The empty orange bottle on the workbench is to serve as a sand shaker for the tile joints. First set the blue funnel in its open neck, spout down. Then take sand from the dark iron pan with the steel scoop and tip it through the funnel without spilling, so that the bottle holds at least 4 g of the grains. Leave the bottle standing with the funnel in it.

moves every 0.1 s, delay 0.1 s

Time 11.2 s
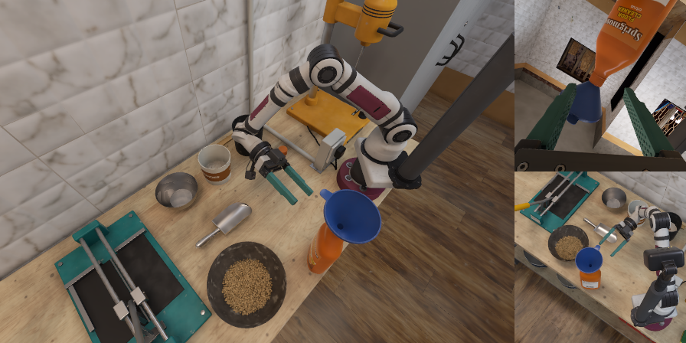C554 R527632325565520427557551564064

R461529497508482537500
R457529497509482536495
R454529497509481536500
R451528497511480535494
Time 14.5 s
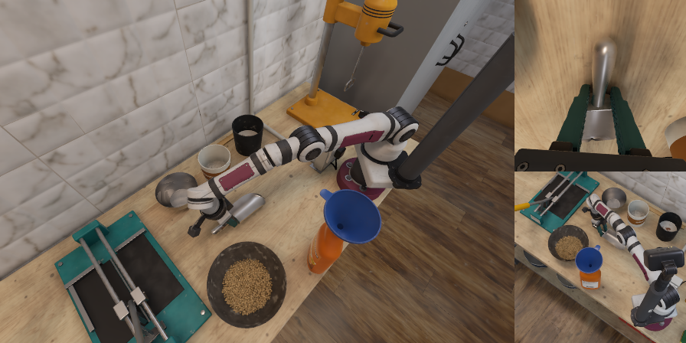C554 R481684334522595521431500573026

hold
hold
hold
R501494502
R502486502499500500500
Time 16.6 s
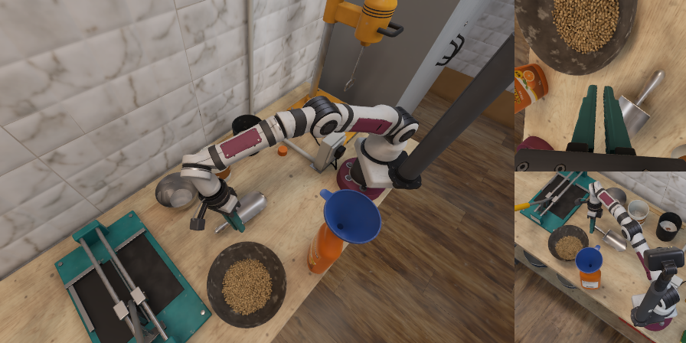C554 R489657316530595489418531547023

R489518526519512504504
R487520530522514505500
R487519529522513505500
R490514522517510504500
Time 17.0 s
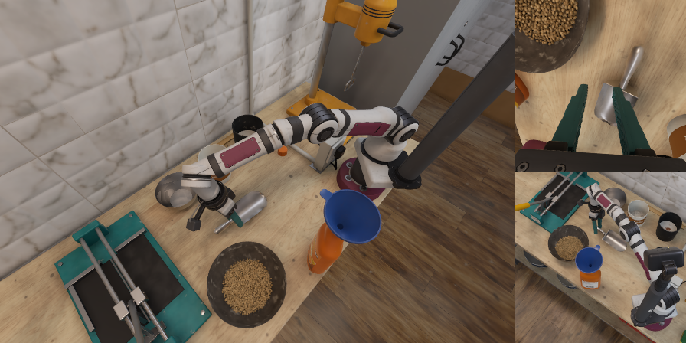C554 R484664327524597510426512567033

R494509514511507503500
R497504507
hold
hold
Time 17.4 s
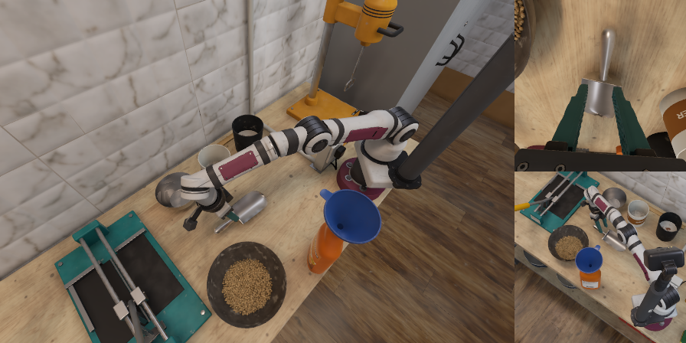C554 R482668332522595520432500573033

hold
R499507500500500500503
R498515501501501500500
R498526502
R499532502500501500494
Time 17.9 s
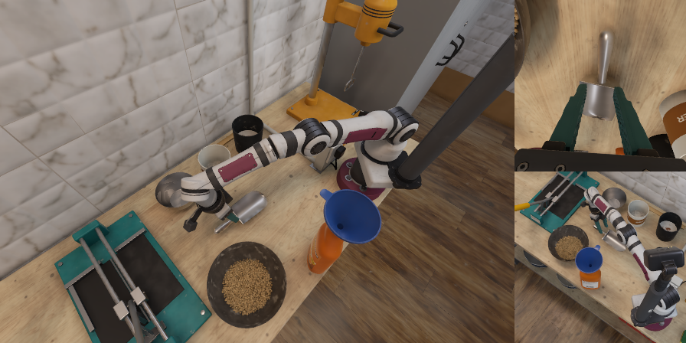C554 R481671332522595521432500574036

R502529503
R503521504500501500492
R504512504
R504507503
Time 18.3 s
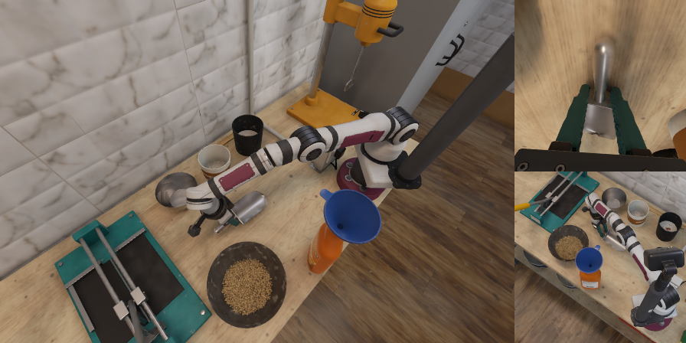C554 R482683334523595521433500575028

R503502502
hold
hold
R500500500499500500472
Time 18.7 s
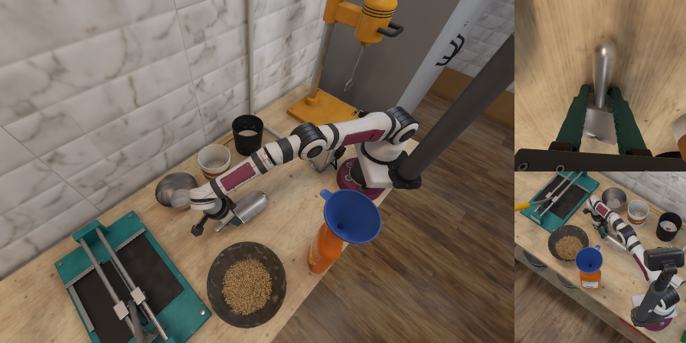C554 R483684334523595521434500575028

hold
hold
hold
hold
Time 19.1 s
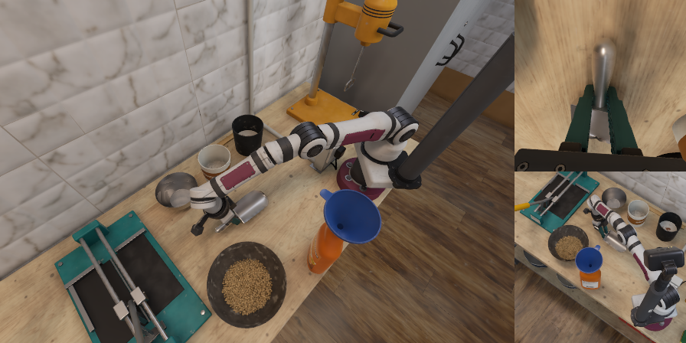C554 R483684334523595520434500575017

hold
R500494501
R501487501
R503475498498498499500
R506465490493496498500
R509458474483491497500
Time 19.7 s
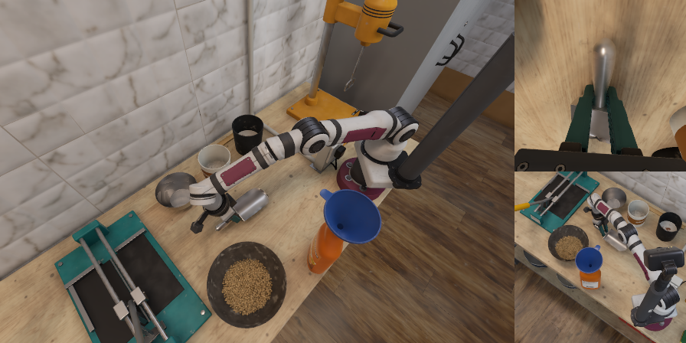C554 R484677334523596518432502573017

R511455460474486496500
R512454452469482497500
R513454449468481499500
R513455449467481501500
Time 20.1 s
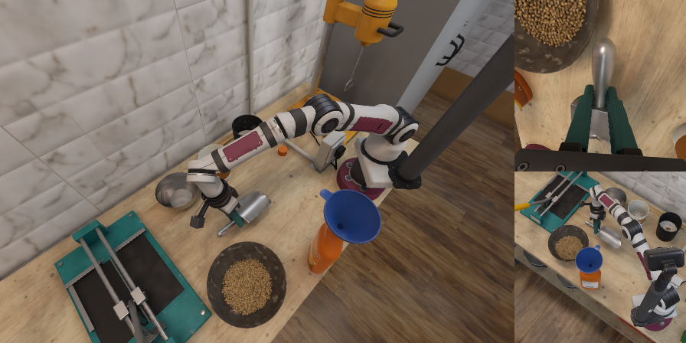C554 R488658317526596488419528552017

R513455449467480503500
R513456451467480505500
R513457452467480507500
R512461453468481510500
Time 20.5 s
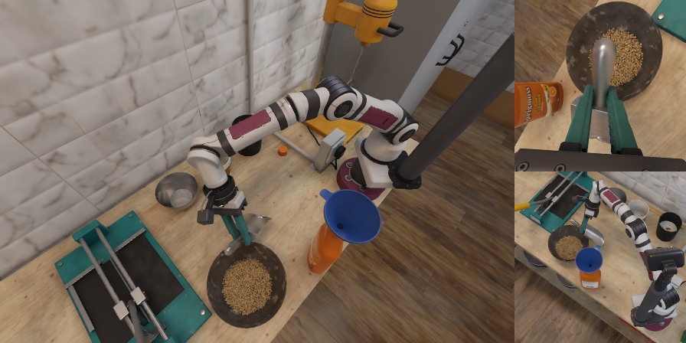C554 R494640297529584454408538511017

R511465454468481512500
R510468457469483513500
R509471460470485513500
R507483468476488512500
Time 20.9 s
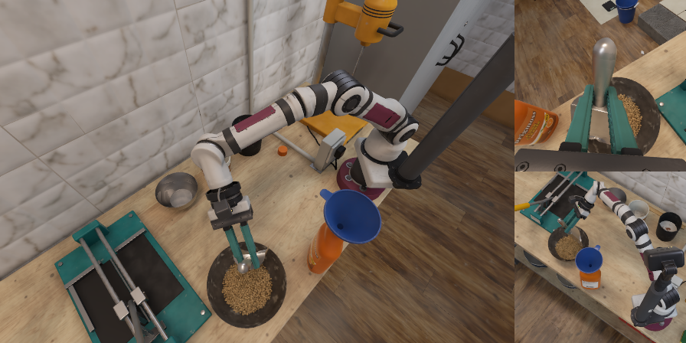C554 R499625278532563429405517473017

R505497477483492509500
R503507488490496505500
R501511496
R500508499
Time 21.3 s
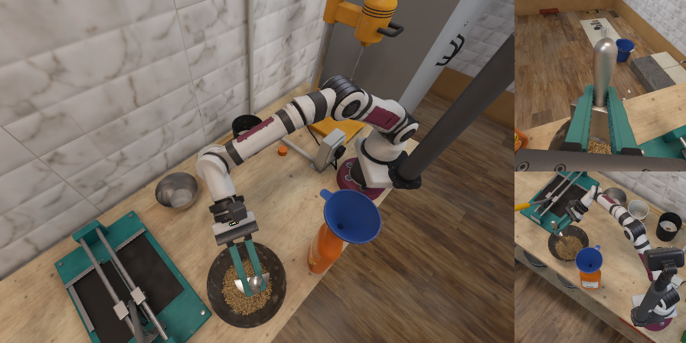C554 R501624270533551420408500462017

R500503500
hold
hold
R497500499500500498500
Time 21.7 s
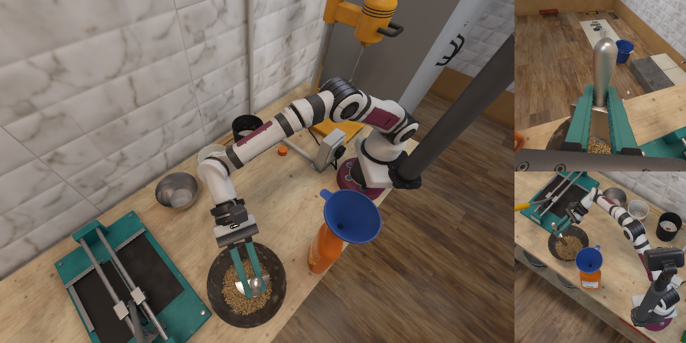C554 R501626270533550420408500462017

R494501499501501497500
R492503499499501494500
R491508500497502493500
R493519503493501495500
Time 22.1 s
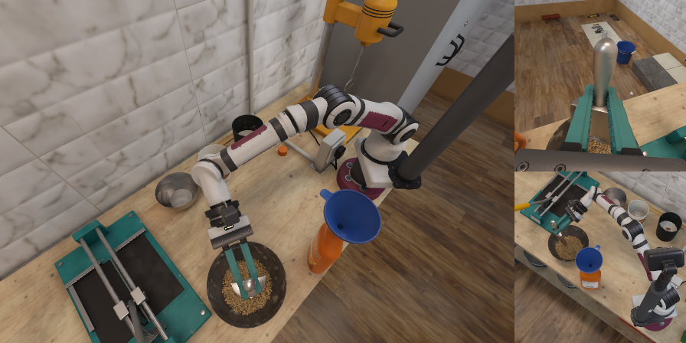C554 R498628270536547419407506463017

R497530506490501499500
R499535508490500501500
R500534508491500501500
R500529506493500500500
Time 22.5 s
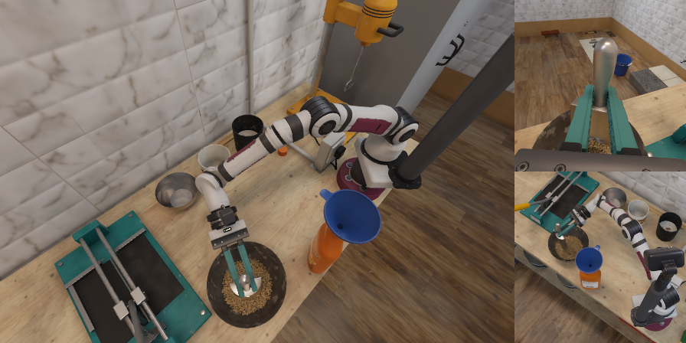C554 R497639272536536414407502462017

R500523506494500500500
R500514510
R500507515
R501504519
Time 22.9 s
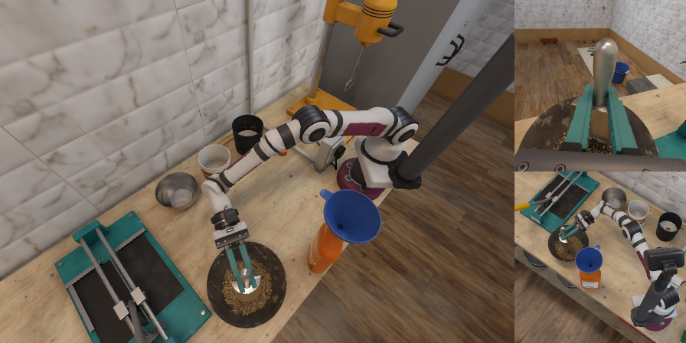C554 R497647276536529411407499462017

R501503520
R501502521
R500501523
R501500521503500500500
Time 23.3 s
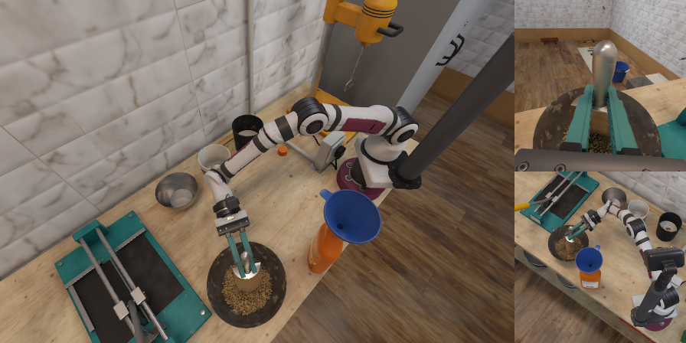C554 R497648284535529411407499463017

R500500517506500500500
R500499506513499500500
R500499496518499500500
R500497489519500500500
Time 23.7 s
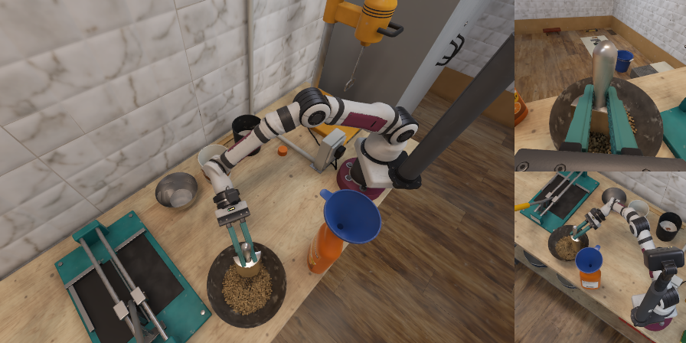C554 R497648289536543417408505462017

R500496487518501499500
R499495485516501499500
R499493485514500501500
R502493485514498502500
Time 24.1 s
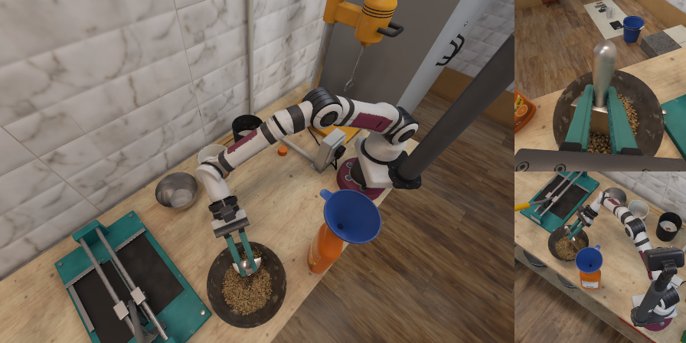C554 R497646283536561430407514465017

R504494485514495504500
R508494485516492506500
R512493486517491508500
R515492485518490510500
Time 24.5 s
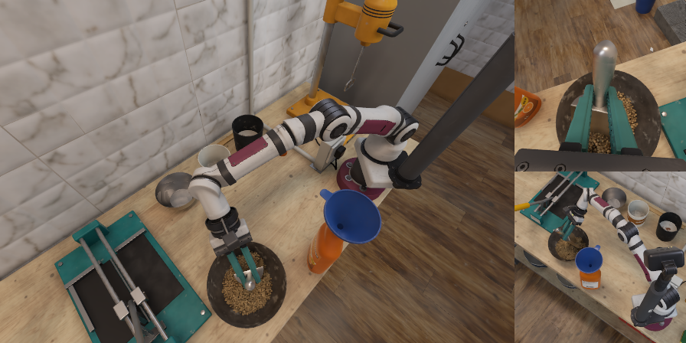C554 R500644277536579450410515460017

R517492485518490512500
R518493486517490514500
R518494488515490514500
R514495492511492511500
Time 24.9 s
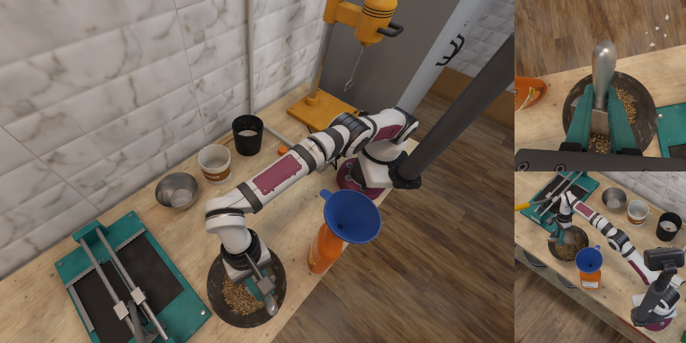C554 R507641271524594476414509450017

R509497495506495507500
R504499498503498503500
hold
hold
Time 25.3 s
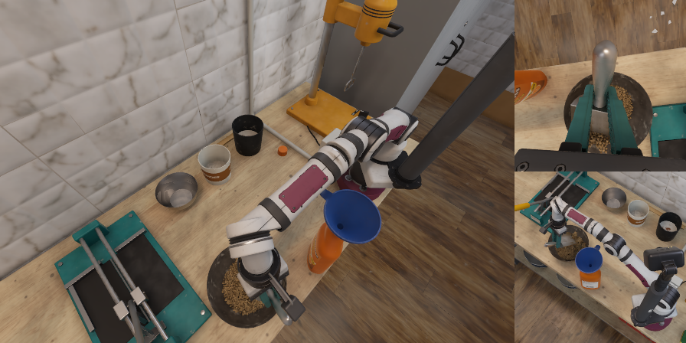C554 R510640270518597483416506447017

hold
hold
hold
R501500500500499501500
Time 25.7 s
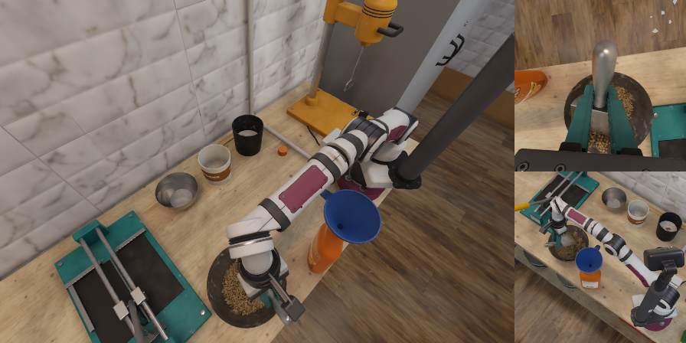C554 R510640270519597483416507447017

R502502499502498502500
R503504498504497504500
R506508497507495506500
R509511497509493509500
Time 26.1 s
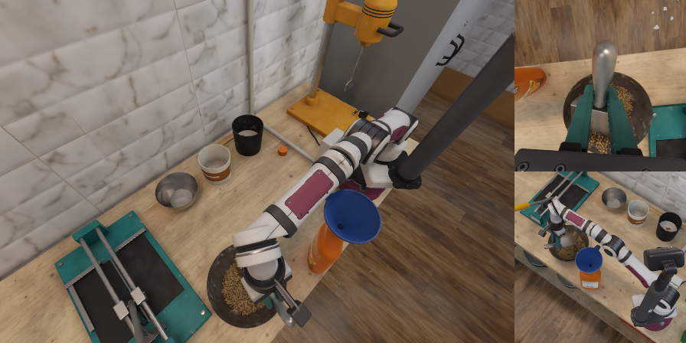C554 R511641269515598487417505444017

R510511496511491510500
R511509496512490510500
R511508496512490511500
R512508497512490511500
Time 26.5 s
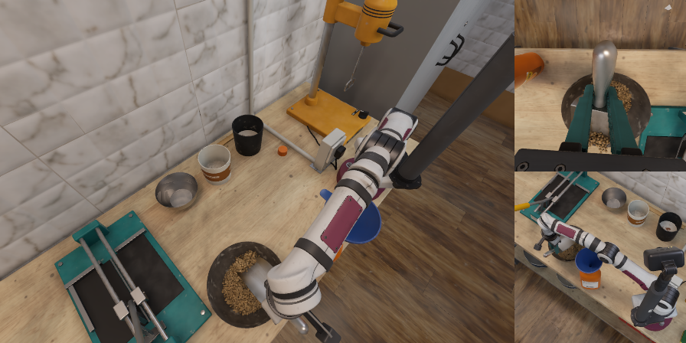C554 R515646267501600504425504434017

R513506497512490510500
R515504497511490510500
R519503497511490510500
R524499497510491509500
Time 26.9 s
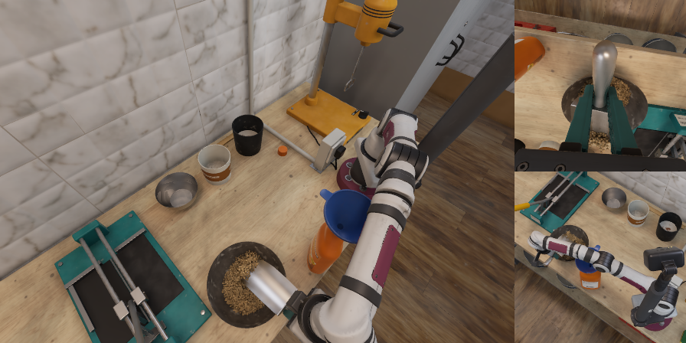C554 R522649266482596521436504423017

R526485499505495504500
R525470502500498499500
R520459505498500496500
R516454506498500495500
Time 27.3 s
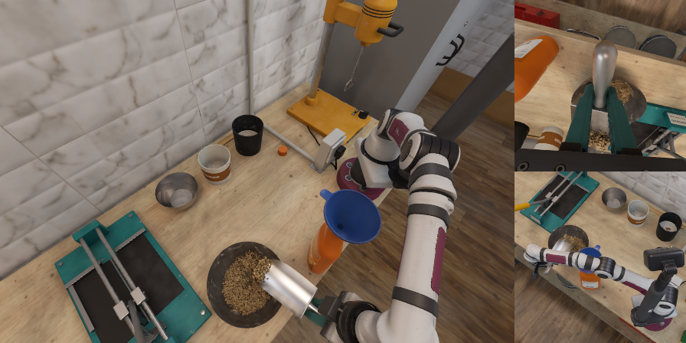C554 R532638266479595522440505420017

R513452506498500495500
R512452506497501496500
R512452507497501496500
R514452508497500495500
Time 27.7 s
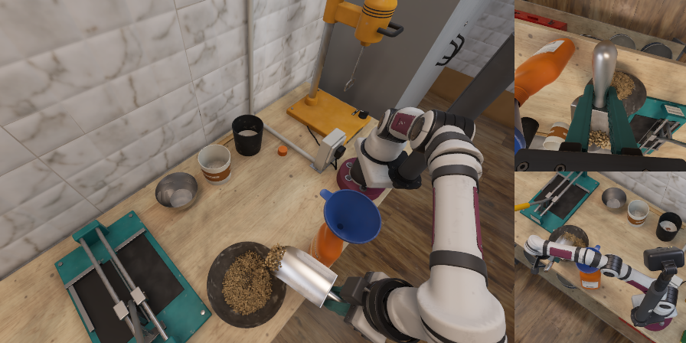C554 R537618269484597518440505420017

R517454509497500495500
R521457510497500496500
R528462513498500496500
R533467516499500496500
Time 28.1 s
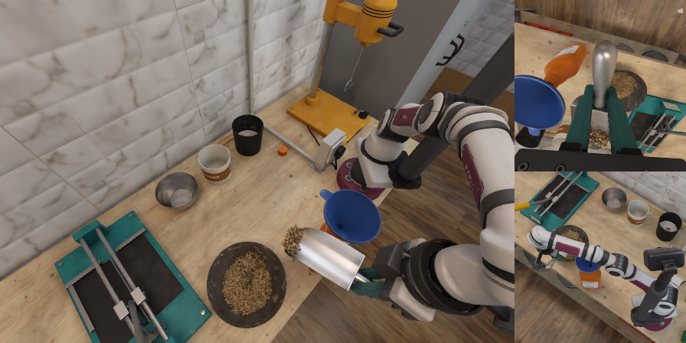C554 R544602272489598514440505420017

R536470518498500497500
R536472518498501496500
R533471515496502493500
R529471512493503489500
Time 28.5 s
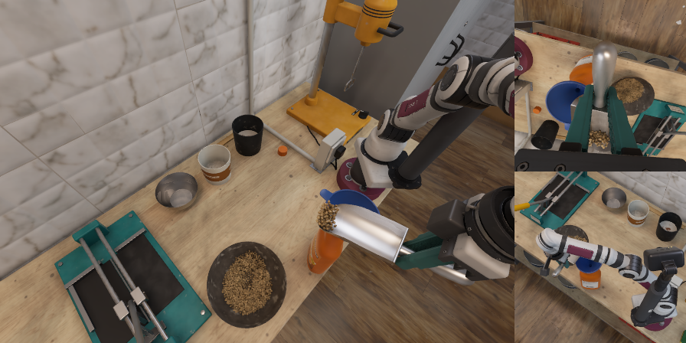C554 R559590279494599511440505420017

R524474508491504487500
R519478505491505486500
R515481504491505485500
R511485504490505484500
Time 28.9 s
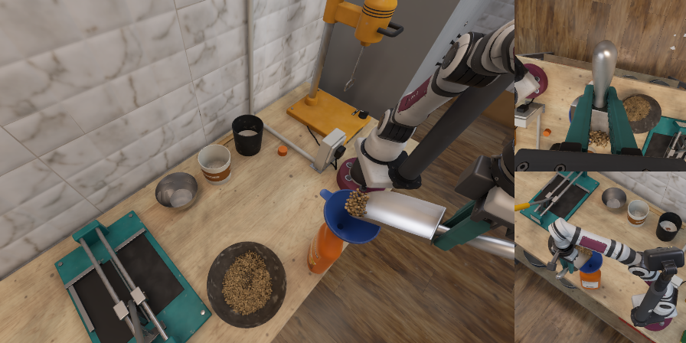C554 R568579282513599498437507423017

R505488504491504484500
R500490504491502484500
R493492504492501484500
R488494505492501485500
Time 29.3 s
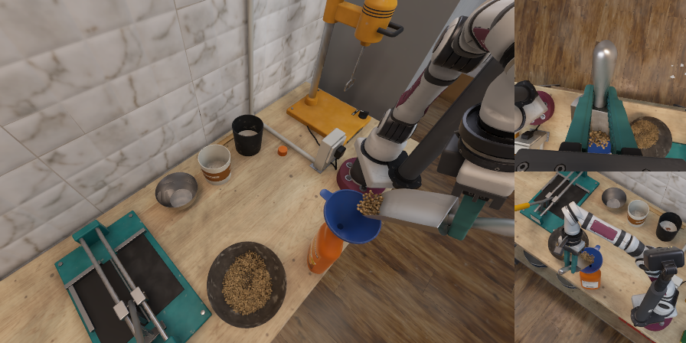C554 R569574284539591482436513425017

R486496506492502486500
R486496506492502487500
R488497507492501488500
R490498508492501489500
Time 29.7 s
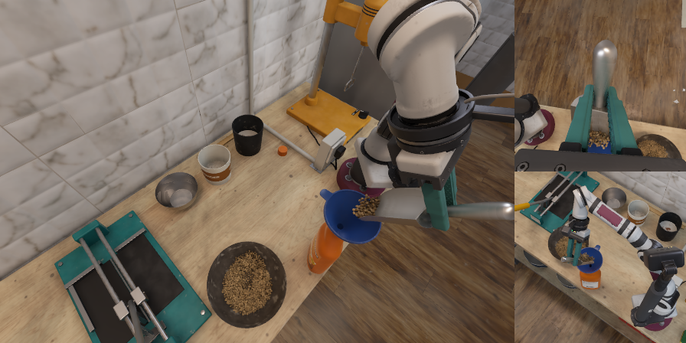C554 R564573287555578471437516424017

R491498509492501491500
R491498509492500492500
R493498507493500494500
R495499505495500496500
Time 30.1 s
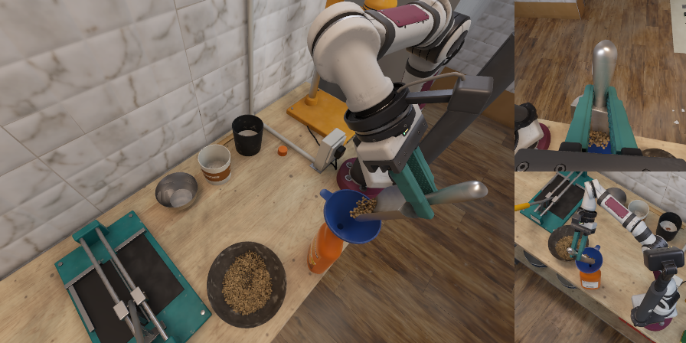C554 R560572290563568463438515423017

R498500503497500498500
R499500501499500499500
hold
hold
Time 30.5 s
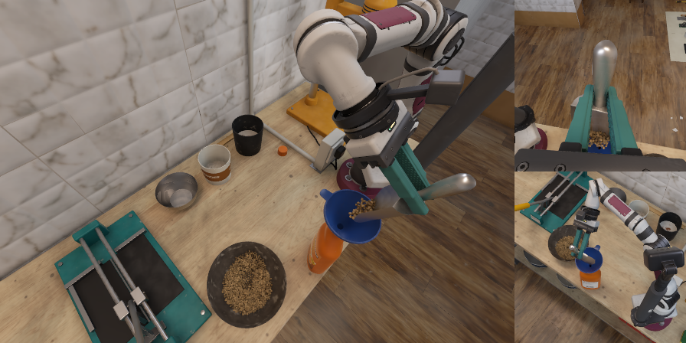C554 R559572291565564460438514423017

hold
R498500504
R497500506499500499500
R501500499
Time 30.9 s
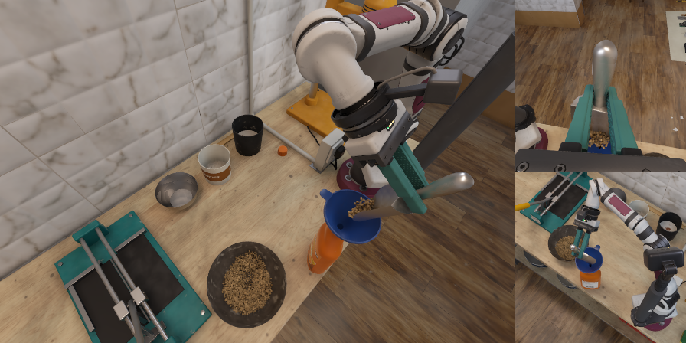C554 R559572292566564460438514422017

R505500492
R501499499
R495499508499500500500
R498499503499500499500
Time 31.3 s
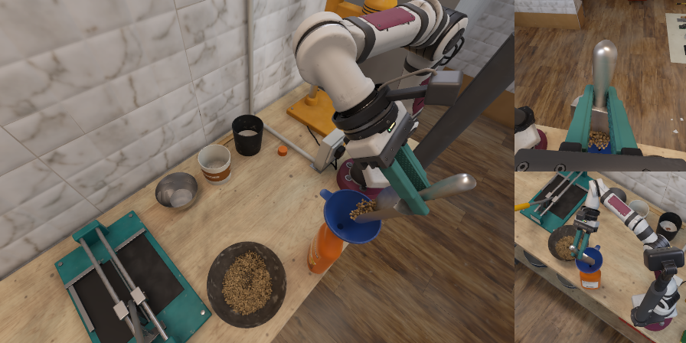C554 R559572291566563459439514422017

R504500494
R501500499499500500500
R495499508
R498499503499500499500
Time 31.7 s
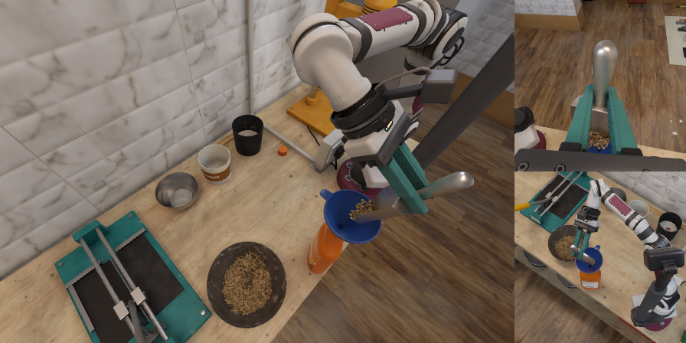C554 R559572292566562458439513422017

R503500494
R501500498
R496499507499500500500
R498499503
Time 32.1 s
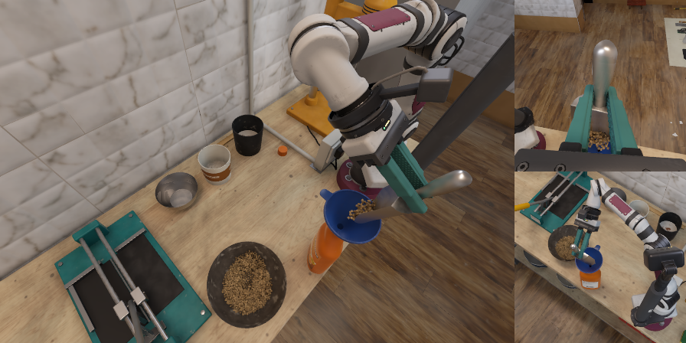C554 R558571293567561458439513422017

R503499494499500499500
R501500499
R496500508
R498499503499500500500
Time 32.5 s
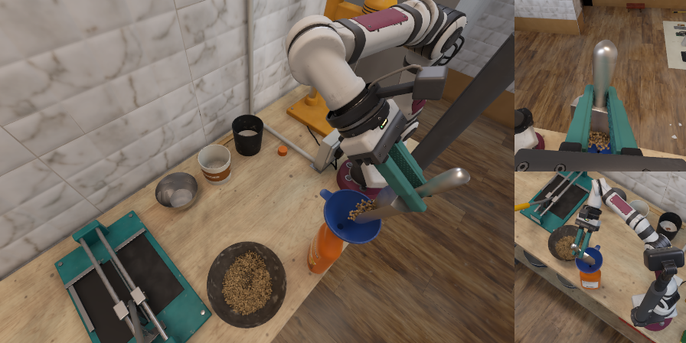C554 R558572293567560457439513422017

R503499494
R501499499
R496499508499500499500
R498500503
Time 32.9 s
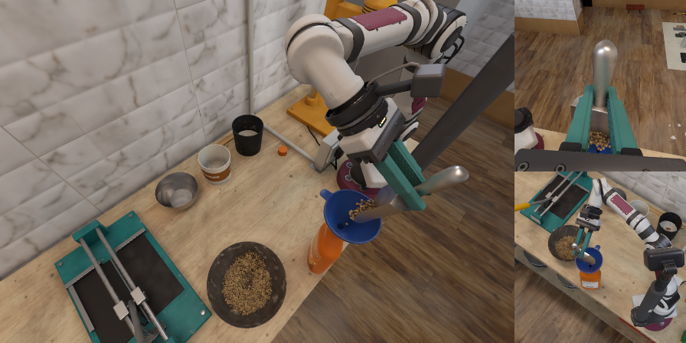C554 R558571293568560457439512422017

R503500494
R501500499500500500500
R496499508499501500500
R498499503499500499500
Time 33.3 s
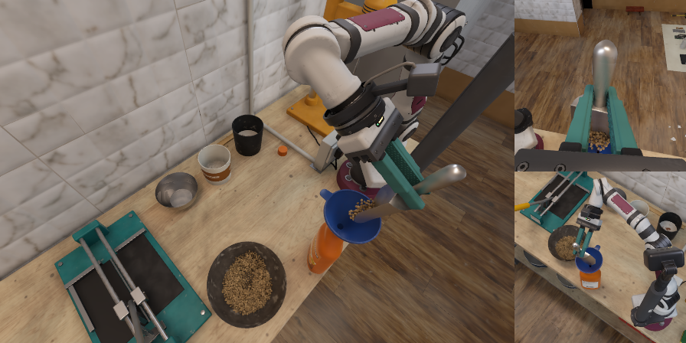C554 R558571293568559456439512422017

R503500494
R501500498499500500500
R496499507
R498499503499500499500
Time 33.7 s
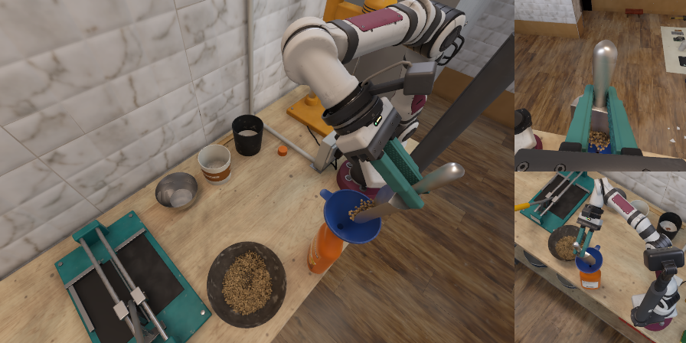C554 R557571294568557455439511422017

R503500494
R501500499
R496499508499500500500
R498499503
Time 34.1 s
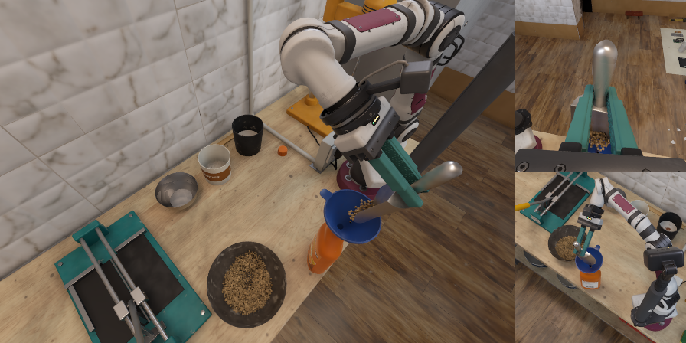C554 R557571294569556455439511421017

R503500494499500500500
R501500499499500499500
R496499508
R498499503
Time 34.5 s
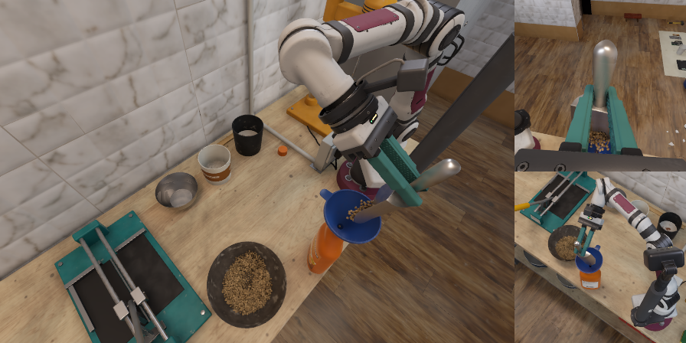C554 R557571295569555454439510421017

R503500494499500500500
R501500499
R496499508499500499500
R498499503
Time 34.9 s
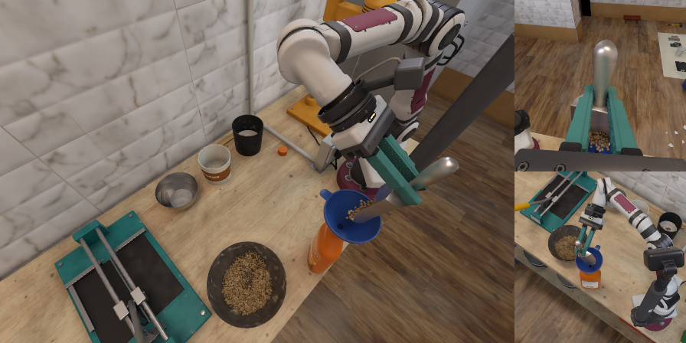C554 R557571295570554453439509421017

R503500494
R501500499499500500500
R495499508
R496499506
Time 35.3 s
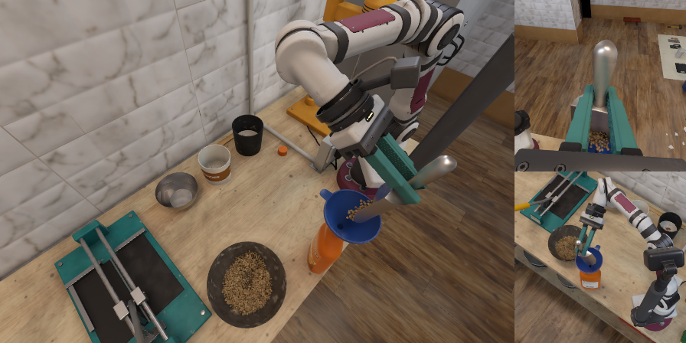C554 R557571296570554452439509421017

R501499498500500499500
hold
hold
R500500500499500500500
